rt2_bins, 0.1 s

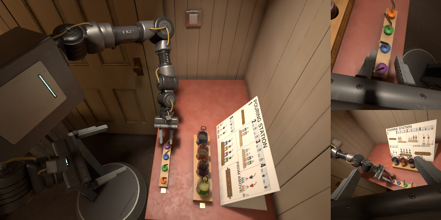R 444 7 515, 37 84 -40, 81 -50 -31, 110. L 415 278 111, 25 -60 -76, -92 -40 1, 37. Base. Camera 709 -110 944, -37 52 -77, 87 49 -8

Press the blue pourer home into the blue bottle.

0 128 128 128 128 128 128 0 128 128 128 128 128 128 168 128 128 128
